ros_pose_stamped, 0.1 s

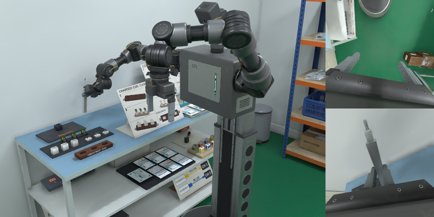R 373 -808 986, 22 -83 -52, -95 -5 -32, 19. L 546 203 1232, 0 0 -100, 0 100 0, 110. Base. Camera 1219 1097 1703, -56 -74 -38, -79 61 -2
right_pose: {position: {x: 0.3733, y: -0.8083, z: 0.9858}, orientation: {x: 0.577, y: -0.652, z: 0.439, w: 0.221}}
right_gripper: {position: 0.0191}
left_pose: {position: {x: 0.5456, y: 0.2027, z: 1.2317}, orientation: {x: 0.000, y: 1.000, z: 0.000, w: 0.000}}
left_gripper: {position: 0.1100}
base: {forward: 0.0000, left: 0.0000, turn_left: 0.000}

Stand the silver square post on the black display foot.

right_pose: {position: {x: 0.4262, y: -0.7968, z: 0.9860}, orientation: {x: 0.591, y: -0.613, z: 0.449, w: 0.270}}
right_gripper: {position: 0.0002}
left_pose: {position: {x: 0.5458, y: 0.2032, z: 1.2315}, orientation: {x: 0.000, y: 1.000, z: 0.000, w: 0.000}}
base: {forward: 0.0002, left: 0.0000, turn_left: 0.000}
